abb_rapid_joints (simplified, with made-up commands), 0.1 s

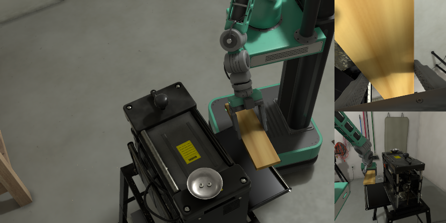R joints -52 5 40 101 -22 7 -34, 258 465 895, -5 55 -83, -100 -8 1, 87. Torso joints 566. Camera 621 1316 2204, -5 -62 -79, -97 21 -10
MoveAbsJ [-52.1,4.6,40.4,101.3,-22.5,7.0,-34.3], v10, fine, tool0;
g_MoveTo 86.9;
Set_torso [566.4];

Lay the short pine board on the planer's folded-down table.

MoveAbsJ [-47.5,16.5,43.2,92.6,-28.1,4.5,-45.6], v500, fine, tool0;
g_MoveTo 77.1;
